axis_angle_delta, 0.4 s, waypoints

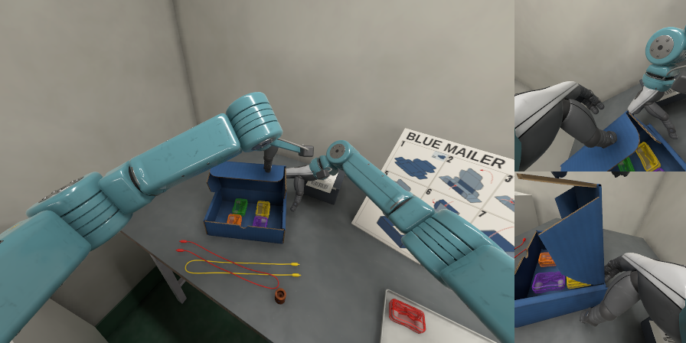R 628 -78 843, -33 34 -88, 72 69 0, 74, tips 15 3 125, 21 91 126, 4 91 125. L 608 -30 1015, 25 -3 -97, -96 12 -25, 51, tips 15 -15 125, 21 -80 125, 4 -80 125. Base. Head 0 38. Camera 179 0 1312, 78 0 -62, 0 -100 0

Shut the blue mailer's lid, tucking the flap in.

right position: 0.0 0.0 0.0; thumb: 0.0 0.0 0.0; index: 0.0 0.0 0.0; middle: 0.0 0.0 0.0
left position: -3.1 0.4 -3.9; rotation: 0.17 0.99 0.00 10.2; gripper: 5.3; thumb: -0.1 0.3 0.0; index: 0.0 0.0 0.0; middle: 0.0 -0.1 0.0
base: 0.0 0.0 0.0
